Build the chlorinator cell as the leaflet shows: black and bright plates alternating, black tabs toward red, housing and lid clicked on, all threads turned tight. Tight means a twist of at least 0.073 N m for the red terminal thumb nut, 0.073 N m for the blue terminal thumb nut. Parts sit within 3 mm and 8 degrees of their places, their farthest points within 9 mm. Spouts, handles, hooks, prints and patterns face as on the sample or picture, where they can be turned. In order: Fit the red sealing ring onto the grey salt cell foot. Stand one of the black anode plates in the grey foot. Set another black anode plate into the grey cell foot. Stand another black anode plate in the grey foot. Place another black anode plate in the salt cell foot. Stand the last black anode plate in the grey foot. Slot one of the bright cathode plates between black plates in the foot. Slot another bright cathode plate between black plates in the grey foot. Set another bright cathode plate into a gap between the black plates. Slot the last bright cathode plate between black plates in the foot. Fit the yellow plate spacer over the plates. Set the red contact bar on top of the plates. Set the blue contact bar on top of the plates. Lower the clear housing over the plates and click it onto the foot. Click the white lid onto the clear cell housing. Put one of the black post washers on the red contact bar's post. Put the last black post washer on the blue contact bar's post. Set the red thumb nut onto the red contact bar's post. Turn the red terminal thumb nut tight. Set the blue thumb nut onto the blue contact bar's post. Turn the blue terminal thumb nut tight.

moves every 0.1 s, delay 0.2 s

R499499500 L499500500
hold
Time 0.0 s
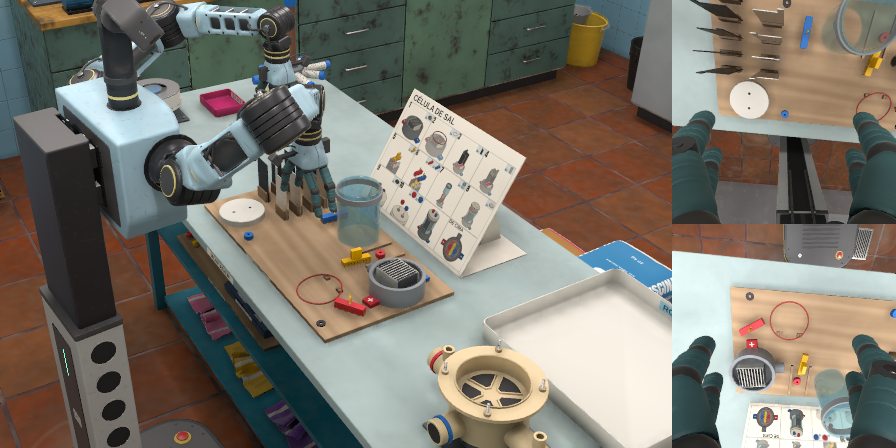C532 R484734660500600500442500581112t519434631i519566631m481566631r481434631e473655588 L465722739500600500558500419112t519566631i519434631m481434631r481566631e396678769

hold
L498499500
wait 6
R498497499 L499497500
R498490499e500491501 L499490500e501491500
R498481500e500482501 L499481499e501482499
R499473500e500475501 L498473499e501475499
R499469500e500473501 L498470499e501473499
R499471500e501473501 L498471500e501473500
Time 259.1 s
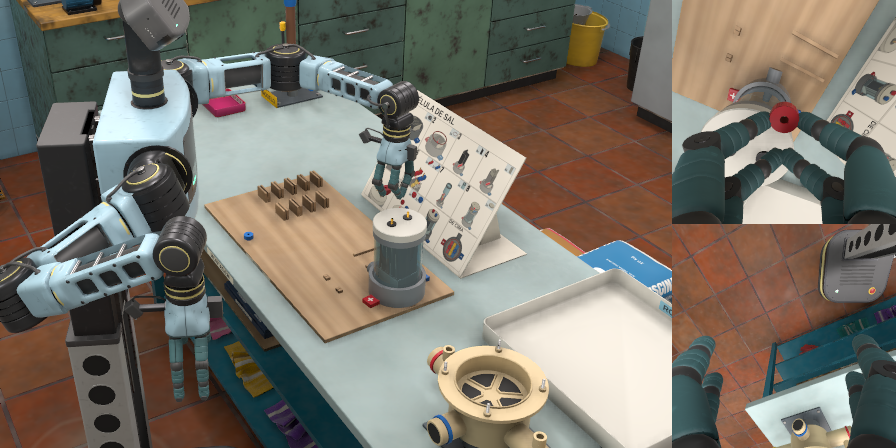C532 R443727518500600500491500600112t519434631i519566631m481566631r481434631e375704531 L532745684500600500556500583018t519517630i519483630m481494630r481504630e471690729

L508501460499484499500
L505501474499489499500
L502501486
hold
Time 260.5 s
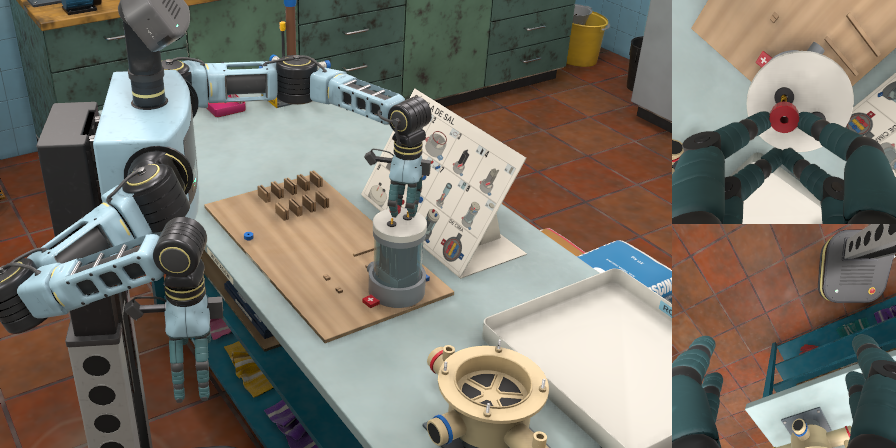C532 R443727517500600500491500600112t519434631i519566631m481566631r481434631e375704531 L536744663500600500529500596018t519517630i519483630m481494630r481504630e477690712

L497505501
L498506501
L498507501
L498507501
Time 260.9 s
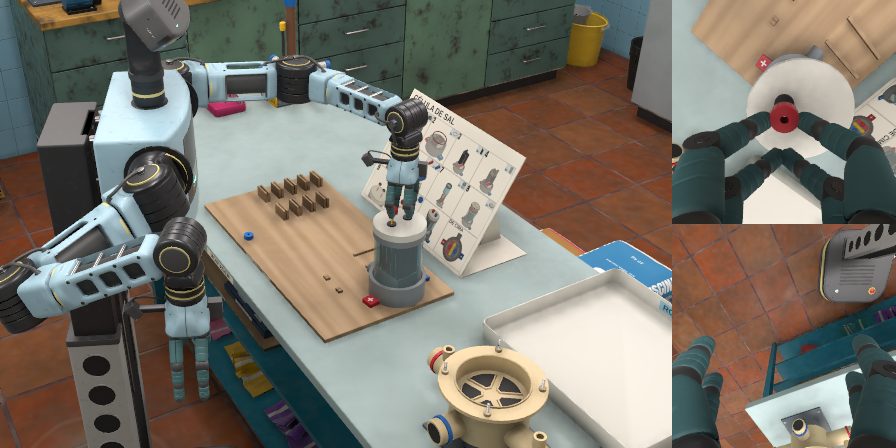C532 R443727517500600500491500600112t519434631i519566631m481566631r481434631e375704531 L535745663500600500529500596018t519517630i519483630m481494630r481504630e477690713

L498507501
L499507501
L499507501
L499506501
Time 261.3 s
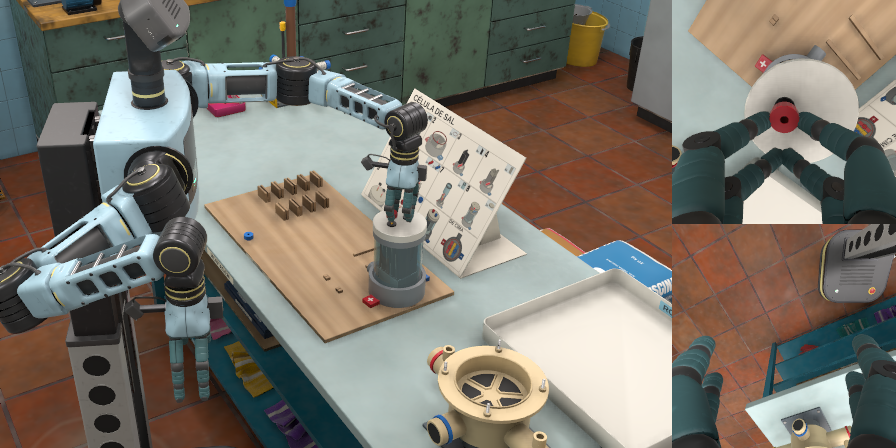C532 R443727517500600500491500600112t519434631i519566631m481566631r481434631e375704531 L535747663500600500529500596018t519517630i519483630m481494630r481504630e477691713

Lt500488496i500523489
hold
hold
hold
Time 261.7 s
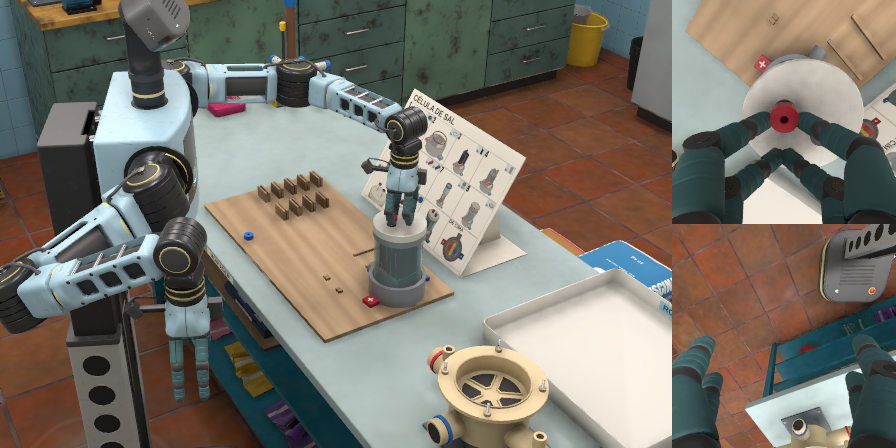C532 R443727517500600500491500600112t519434631i519566631m481566631r481434631e375704531 L535750663500600500529500596017t519517630i519483630m481494630r481504630e477692713

hold
hold
L499501502
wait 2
L498500499500516499500
L496500496500534499500
L493500494500554499500
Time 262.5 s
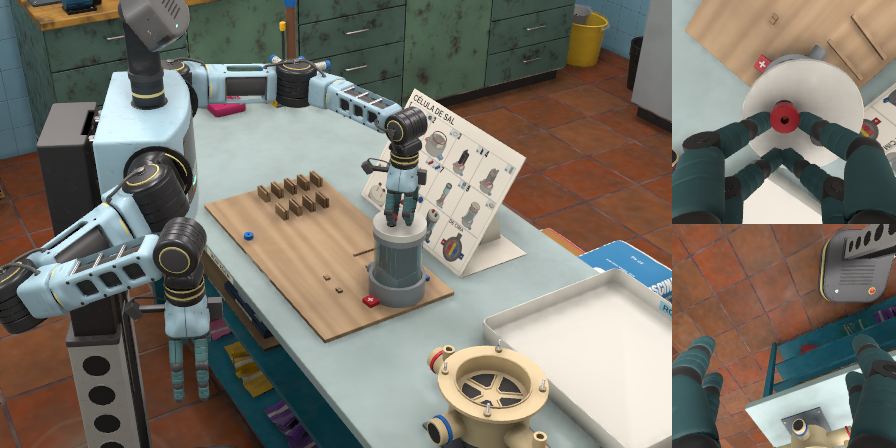C532 R443727517500600500491500600112t519434631i519566631m481566631r481434631e375704531 L535750663500600500530500596017t519517630i519484630m481494630r481504630e477692713

L491501493500566500500
L489501494500574500500
L487501496500578500500
L486501498500579500500
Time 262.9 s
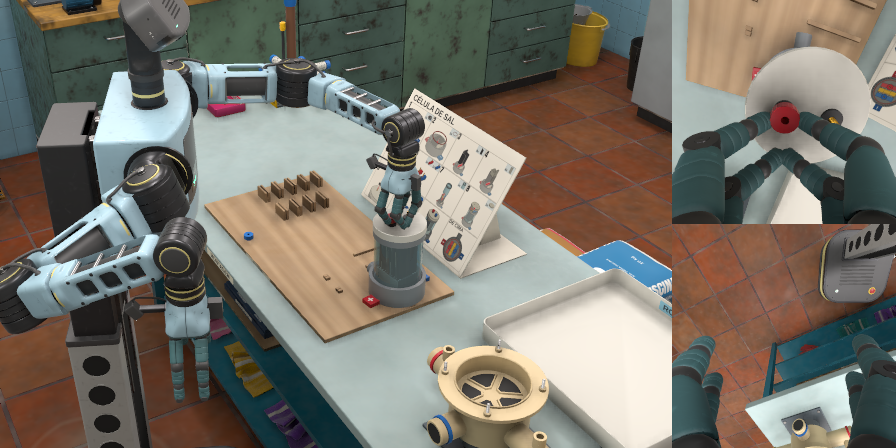C532 R443727517500600500491500600112t519434631i519566631m481566631r481434631e375704531 L533750661500600500575500566017t519517630i519484630m481494630r481504630e477692713

L485501501500580500500
L485501504500580500500
L486501507500580500500
L488501509500580501500
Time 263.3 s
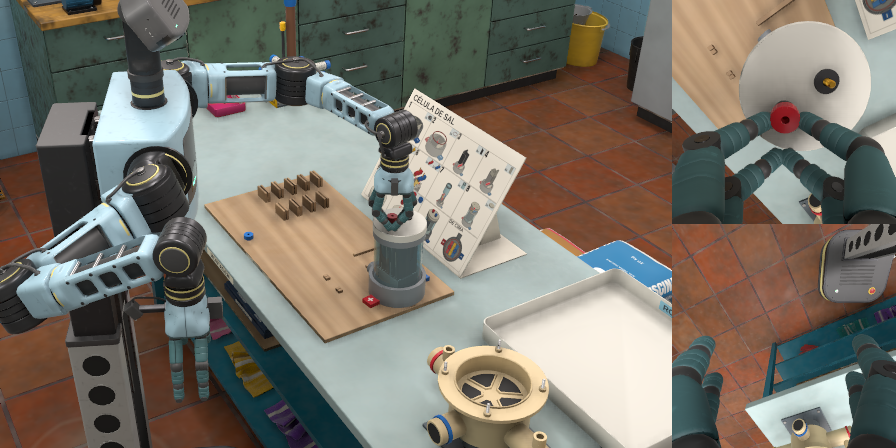C532 R443727517500600500491500600112t519434631i519566631m481566631r481434631e375704531 L529750660500600500599500487017t519518630i519484630m481494630r481504630e476692715

L490501511500580501500
L492501513500580501500
L495501514500580501500
L497501515500580500500
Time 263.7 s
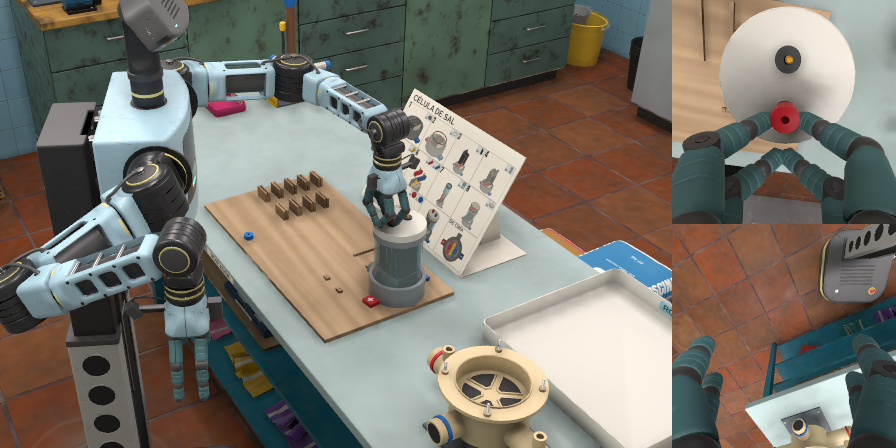C532 R443727517500600500491500600112t519434631i519566631m481566631r481434631e375704531 L526750662500600500554500416017t519518630i519484630m481494630r481504630e475692719

L500501515500580500500
L503501515500580500500
L506501514500580501500
L508501512500580501500
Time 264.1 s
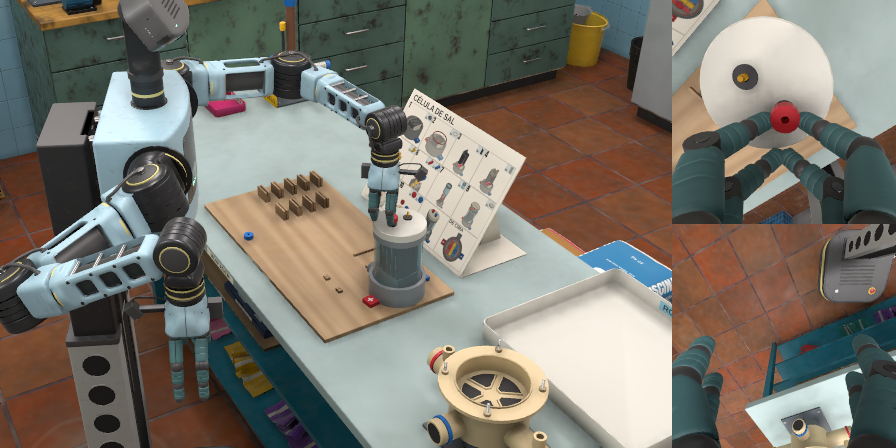C532 R443727517500600500490500600112t519434631i519566631m481566631r481434631e375704531 L525750666500600500472500404017t519518630i519484630m481494630r481504630e474691722

L510501509500579500500
L510501506500572500500
L509501504500562500500
L506501502500543500500
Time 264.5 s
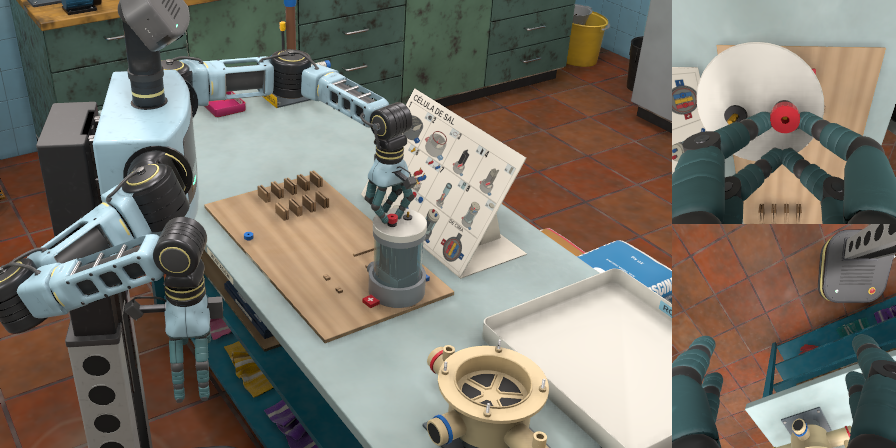C532 R443727517500600500491500600112t519434631i519566631m481566631r481434631e375704531 L528750669500600500409500458017t519518630i519484630m481494630r481504630e473691723

hold
hold
hold
hold
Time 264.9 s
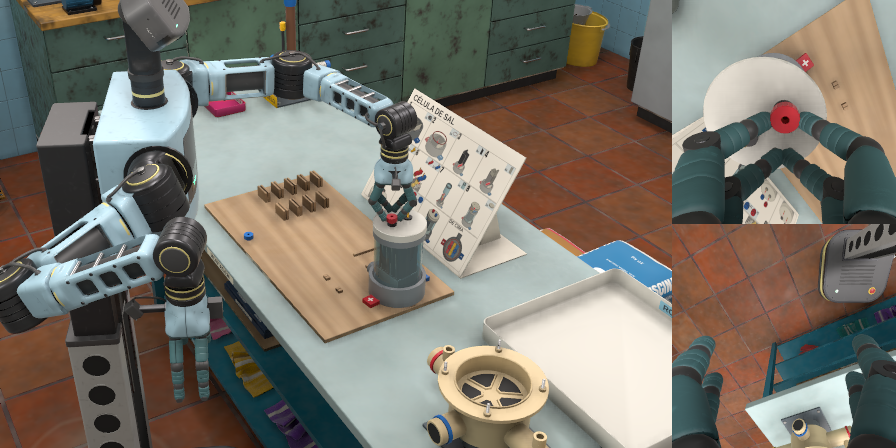C532 R443727517500600500491500600112t519434631i519566631m481566631r481434631e375704531 L530750670500600500400500502017t519518630i519484630m481494630r481504630e474691722

hold
L499501501t500490497i500517493m500516492r500485492
Lt500497499i500506498m500505498r500495498
Lt500501500i500499500m500499500r500501500
Lt500503500i500497500m500497500r500503500
Lt500505500i500495500m500495500r500505500
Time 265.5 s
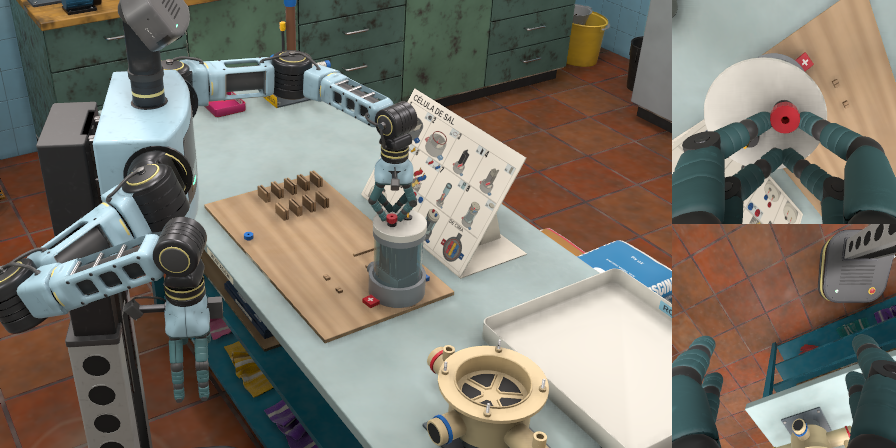C532 R443727517500600500491500600112t519434631i519566631m481566631r481434631e375704531 L530750670500600500400500504018t519518631i519484630m481493630r481504630e474691722

Lt500509500i500491500m500486500r500516500
Lt500505500i500493500r500516500
Lt500500501i500499500
L498499501500498500500t500497500m500495500
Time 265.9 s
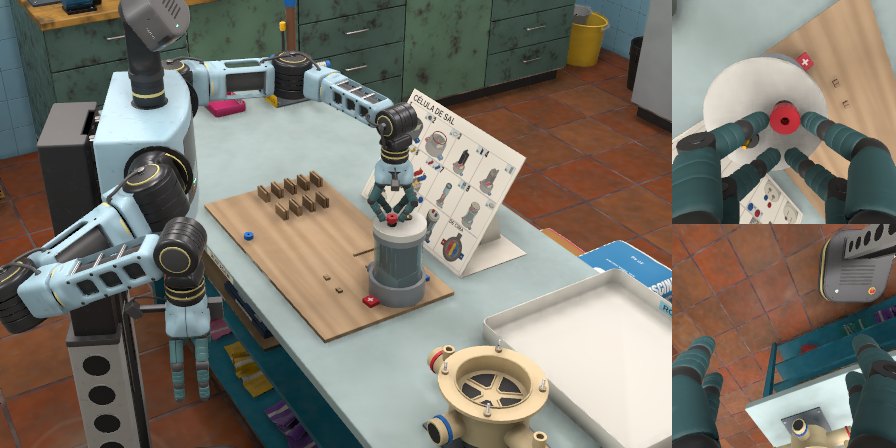C532 R443727517500600500491500600112t519434631i519566631m481566631r481434631e375704531 L531750670500600500400500504029t519523631i519478630m481487631r481511631e474691722

L496499501500484500500i500502500
L494499500500467500500t500499500i500501501
L491499499500448500500
L489499497500435500500
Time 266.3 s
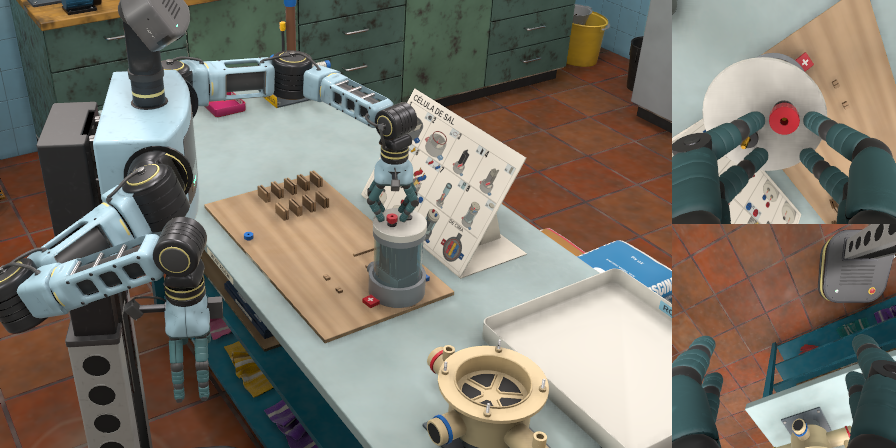C532 R443727517500600500491500600112t519434631i519566631m481566631r481434631e375704531 L530750670500600500400500500031t519524631i519476630m481478631r481523631e474691722

L488499495500426500500e499498503
L489499493500422500500e500496501
L491499491500421500500e501496498
L494499489500421500500e502498495
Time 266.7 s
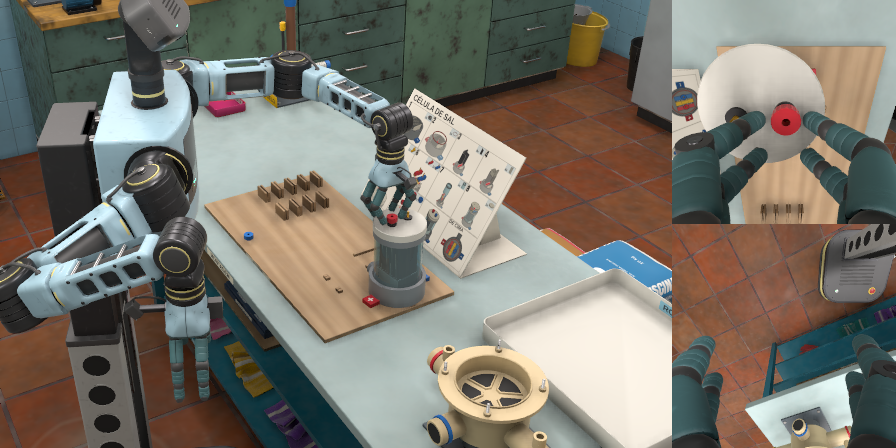C532 R443727517500600500491500600112t519434631i519566631m481566631r481434631e375704531 L528750669500600500419500442030t519523631i519477631m481477631r481523631e473691723

L497498488500421500500e503501492
L499499488500421500500
L501499489500421500500
L504499490500420500500
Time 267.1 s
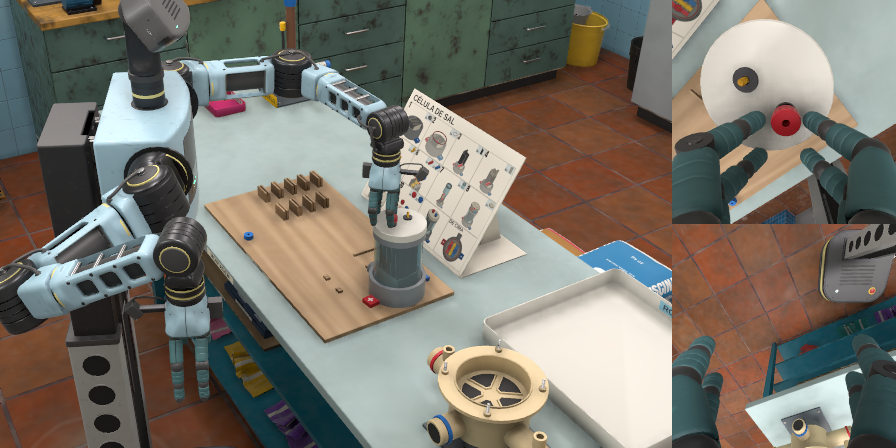C532 R443727517500600500491500600112t519434631i519566631m481566631r481434631e375704531 L526750665500600500491500400030t519523631i519477631m481477631r481523631e474691722

L507499491500420500500
L509499492500420500500
L510499495500421500500
L510499497500421500500
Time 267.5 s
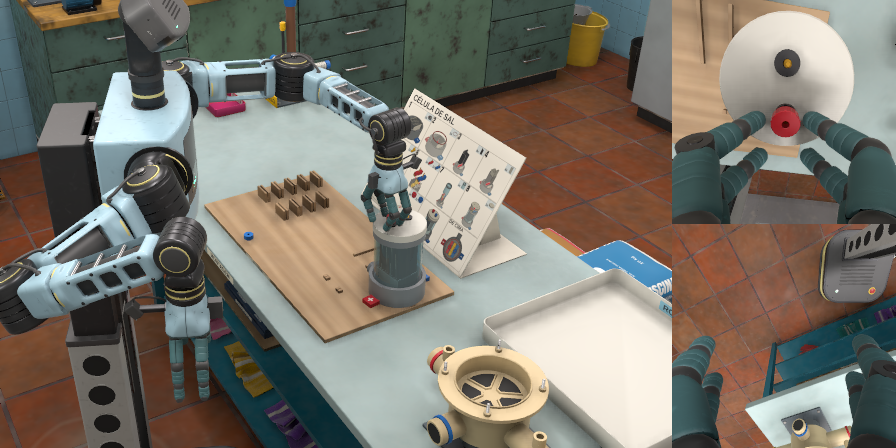C532 R443727517500600500491500600112t519434631i519566631m481566631r481434631e375704531 L527750662500600500570500428030t519523631i519477631m481477631r481523631e475691718

L511499500500421500500
L511499503500421500500
L510499506501421500500
L509499508501422500500
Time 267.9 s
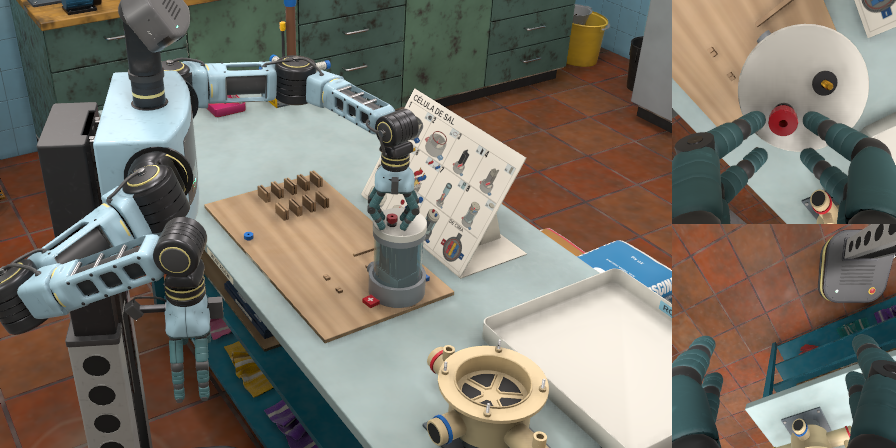C532 R443727517500600500491500600112t519434631i519566631m481566631r481434631e375704531 L531750660500600499600500506030t519523631i519477631m481477631r481523631e476692715

L506499509501428500500
L504499509500438499500
L502499507500458499500
hold
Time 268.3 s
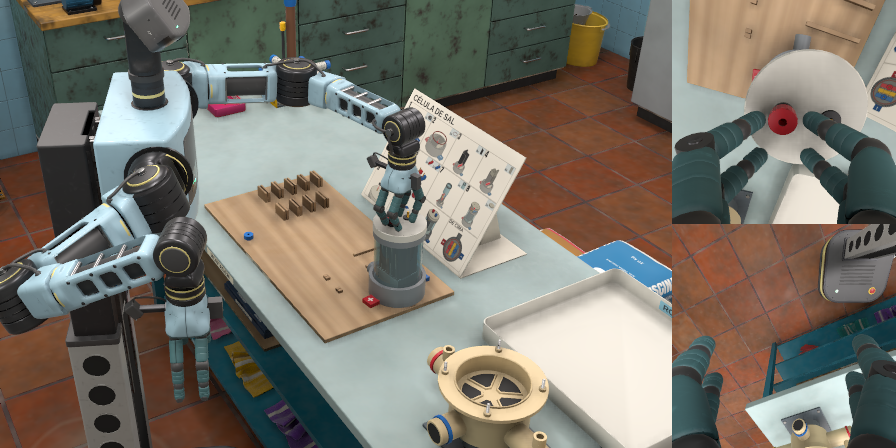C532 R443727517500600500491500600112t519434631i519566631m481566631r481434631e375704531 L534749662500600500562500578030t519523631i519477631m481477631r481523631e477692713

L499499502500490500500
L499499501
hold
hold
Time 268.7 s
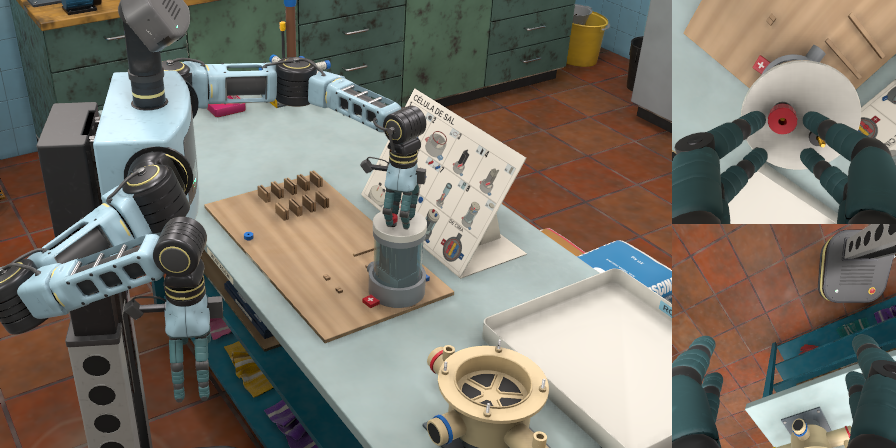C532 R443727517500600500491500600112t519434631i519566631m481566631r481434631e375704531 L535749663500600500530500595030t519523631i519477631m481477631r481523631e477692714

Lt500495500i500505500m500505500r500495500
Lm500510500r500490500
Lt500495500i500505500m500504500
L499500500t500495500i500506500m500504500r500496500
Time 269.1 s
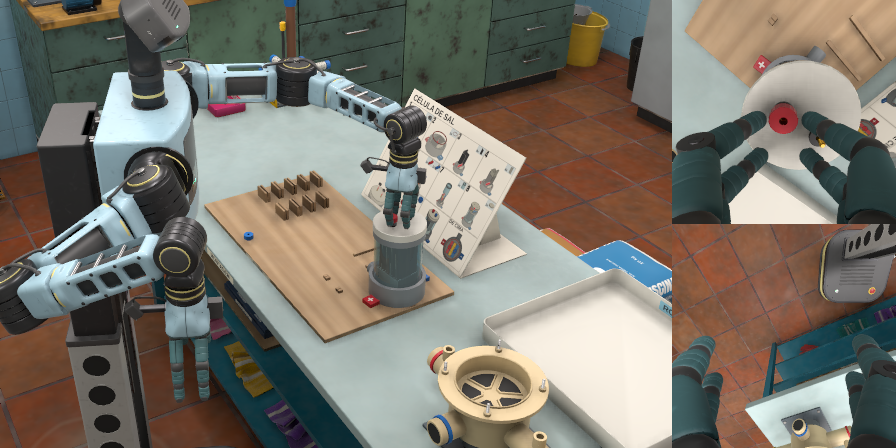C532 R443727517500600500491500600112t519434631i519566631m481566631r481434631e375704531 L535749663500600500529500596026t519521631i519479631m481479631r481521631e477692713

Lt500499500i500502500
Lt500493497i500512495m500511496r500491496
Lt500486494i500523490m500521491r500480491
Lt500481491i500529485m500526486r500475486
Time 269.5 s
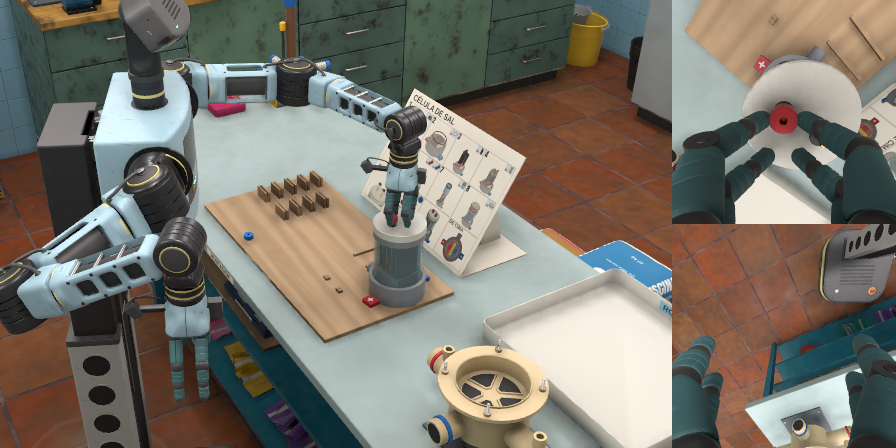C532 R443727517500600500491500600112t519434631i519566631m481566631r481434631e375704531 L535749663500600500529500596021t519518632i519481632m481484631r481515631e477692713

Lm500518490r500482490
Lt500481492i500529485m500517490r500483490
hold
hold
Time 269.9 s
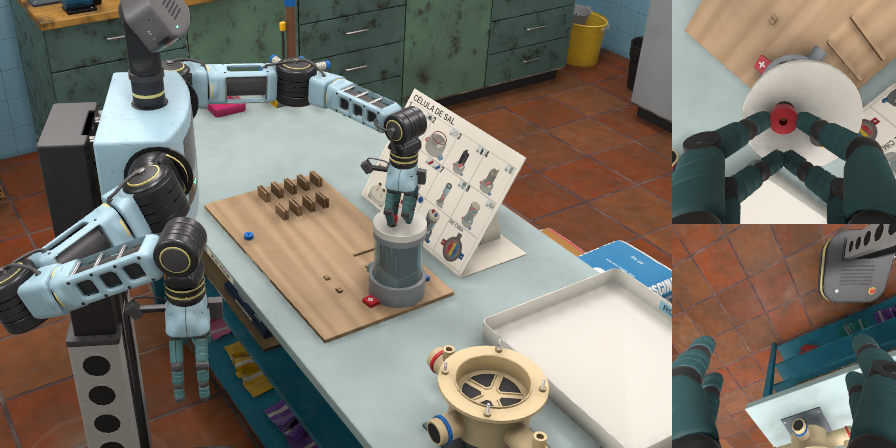C532 R443727517500600500491500600112t519434631i519566631m481566631r481434631e375704531 L535749663500600500529500596017t519516630i519483631m481495627r481505627e477692713

L499499501500503500500
L498499499500517500500
L496499496500534500500
L494499494500552500500
L491499493500565500500
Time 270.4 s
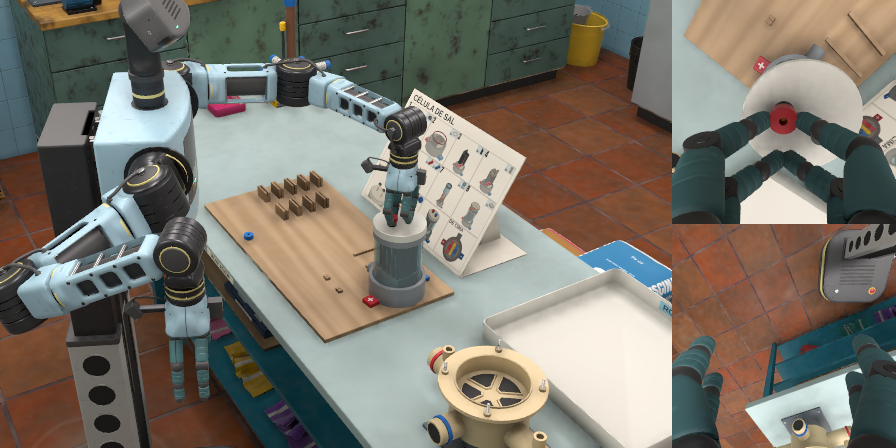C532 R443727517500600500491500600112t519434631i519566631m481566631r481434631e375704531 L535749663500600500537500593017t519516630i519483631m481495627r481505627e477692713

L489499494500573500500
L488499495499577500500
L487499498499579500500
L486499500500580500500
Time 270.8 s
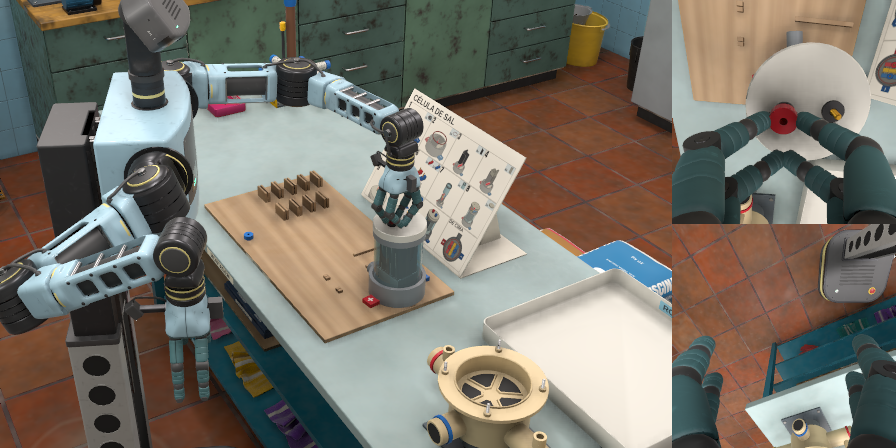C532 R443727517500600500491500600112t519434631i519566631m481566631r481434631e375704531 L532749660500600500588500548017t519516630i519483631m481495627r481505627e477692713

L486499503500580500500
L487499506500579500500
L488499508500579500500
L490500510500579500500
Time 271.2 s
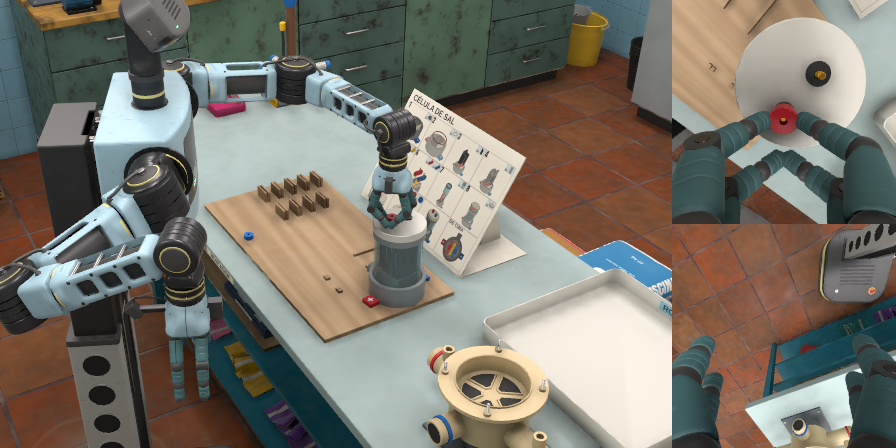C532 R443727517500600500491500600112t519434631i519566631m481566631r481434631e375704531 L529749660500600500594500465017t519516630i519483631m481495627r481505627e476692716

L492500512500580500500
L495499513500580500500
L497499514500580500500
L500499513500579500500
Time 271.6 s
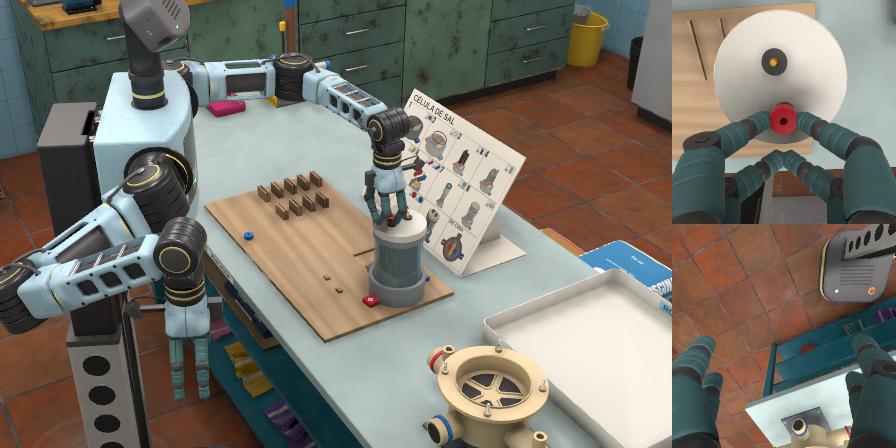C532 R443727517500600500491500600112t519434631i519566631m481566631r481434631e375704531 L526750663500600500534500406017t519516630i519483631m481495627r481505627e475691720

L502499513500579500500
L505499512500579500500
L507499510500579500500
L509500508500578500500
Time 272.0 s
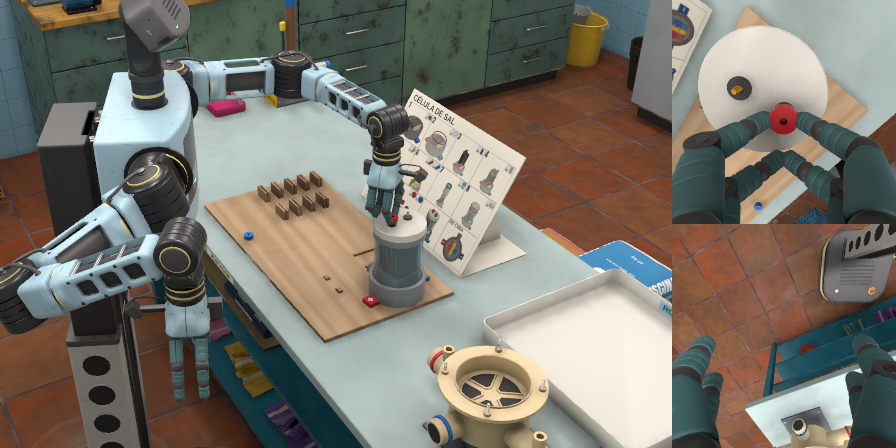C532 R443727517500600500491500600112t519434631i519566631m481566631r481434631e375704531 L526750667500600500451500413017t519516630i519483631m481495627r481505627e474691722

L509500506500572500500
L508499504500562500500
L506499502500543500500
hold
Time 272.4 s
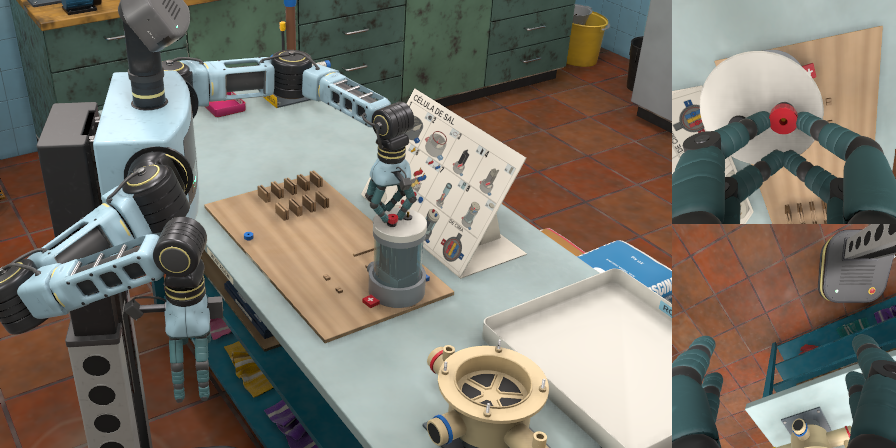C532 R443727517500600500491500600112t519434631i519566631m481566631r481434631e375704531 L529750669500600500403500476017t519516630i519483631m481495627r481505627e474691722

hold
L499499501
hold
hold
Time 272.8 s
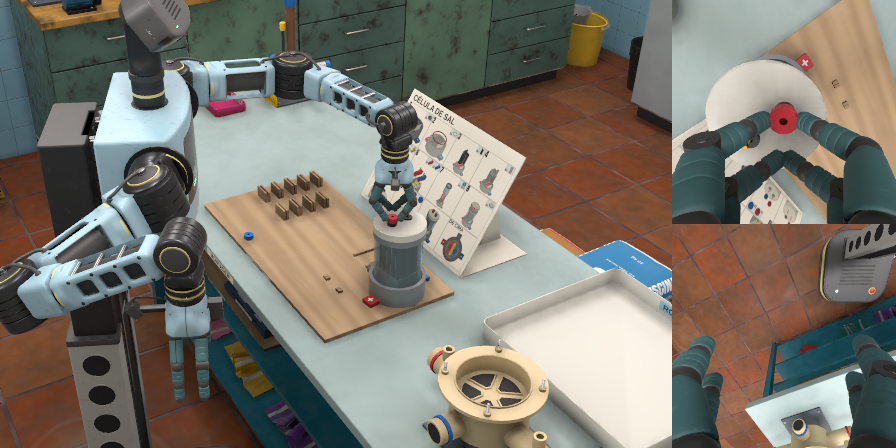C532 R443727517500600500491500600112t519434631i519566631m481566631r481434631e375704531 L531750669500600501400500504017t519516630i519483631m481495627r481505627e474691721

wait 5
Lt500491497i500516494m500509496r500491496
Lt500501500i500501500m500501500r500501500
Lt500502500i500498500m500498500r500502500
Lt500504500i500496500m500496500r500504500
L498499501t500505500i500494500m500490501r500509501
